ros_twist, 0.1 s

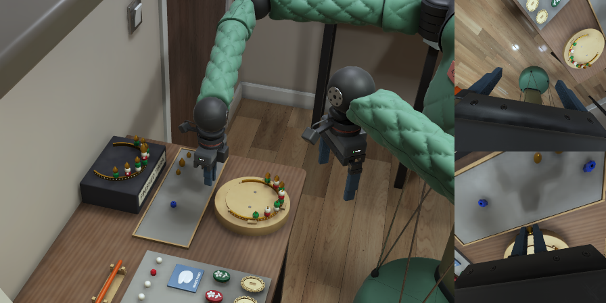R 769 -150 859, 0 0 -100, -64 -77 0, 13. L 607 206 1121, 0 0 -100, 0 -100 0, 110. Base. Camera 1145 1066 1948, -26 -74 -62, -95 31 3

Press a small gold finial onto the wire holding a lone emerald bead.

right_twist: {linear: {x: -0.095, y: 0.198, z: 0.096}, angular: {x: -0.01, y: 0.00, z: 0.07}}
right_gripper: {position: 0.000}
left_twist: {linear: {x: 0.001, y: 0.003, z: -0.001}, angular: {x: 0.00, y: 0.00, z: 0.00}}
left_gripper: {position: 0.110}
cmd_vel: {linear: {x: 0.000, y: 0.000}, angular: {z: 0.00}}
